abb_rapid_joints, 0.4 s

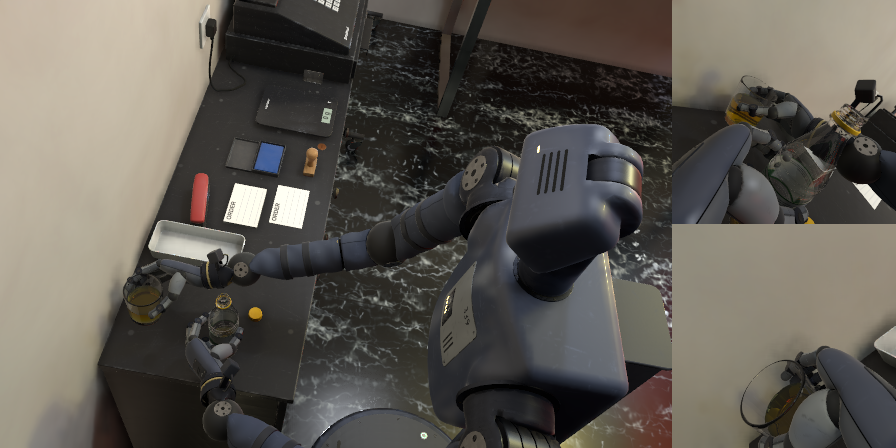R joints 20 12 -23 59 77 -1 20, 681 -140 93, 57 75 -34, 79 -61 -1, 68, tips 15 6 124, 20 88 125, 4 89 125, -13 89 121, -28 88 109. L joints 16 2 -29 66 88 -39 -11, 502 -110 102, -24 -91 -35, -97 25 0, 52, tips 16 -12 124, 24 -78 125, 6 -79 125, -10 -42 56, -22 -41 51. Torso joints 848. Camera 348 472 1281, -3 -60 -80, -98 -14 14
T_ROB_R: MoveAbsJ [19.8,12.3,-23.4,59.2,76.6,-0.6,20.4], vmax, fine, tool0;
T_ROB_R: g_MoveTo 67.6;
T_ROB_R: Set_thumb [14.5,6.0,124.4];
T_ROB_R: Set_index [20.1,88.2,125.1];
T_ROB_R: Set_middle [3.6,89.0,125.1];
T_ROB_R: Set_ring [-12.7,88.8,121.5];
T_ROB_R: Set_little [-27.5,88.4,109.5];
T_ROB_L: MoveAbsJ [15.7,1.8,-28.7,65.6,87.7,-39.5,-11.1], vmax, fine, tool0;
T_ROB_L: g_MoveTo 51.8;
T_ROB_L: Set_thumb [15.8,-11.6,124.4];
T_ROB_L: Set_index [23.8,-77.6,125.4];
T_ROB_L: Set_middle [6.4,-79.1,124.8];
T_ROB_L: Set_ring [-10.3,-41.7,56.4];
T_ROB_L: Set_little [-21.9,-41.5,51.3];
Set_torso [847.6];

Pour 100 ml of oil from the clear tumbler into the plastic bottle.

T_ROB_R: MoveAbsJ [15.1,9.7,-7.4,73.3,60.3,-20.0,24.4], vmax, fine, tool0;
T_ROB_R: g_MoveTo 53.1;
T_ROB_R: Set_thumb [16.3,33.1,121.4];
T_ROB_R: Set_index [19.9,74.3,124.6];
T_ROB_R: Set_middle [4.1,80.9,124.1];
T_ROB_R: Set_ring [-12.2,84.3,121.5];
T_ROB_R: Set_little [-27.7,89.3,109.5];
T_ROB_L: MoveAbsJ [15.7,1.7,-28.8,65.4,87.5,-39.3,-11.0], vmax, fine, tool0;
T_ROB_L: g_MoveTo 37.0;
T_ROB_L: Set_thumb [16.2,-31.8,121.5];
T_ROB_L: Set_index [22.5,-67.0,123.2];
T_ROB_L: Set_middle [6.4,-69.6,122.8];
T_ROB_L: Set_ring [-10.3,-43.7,55.5];
T_ROB_L: Set_little [-21.3,-40.8,51.7];
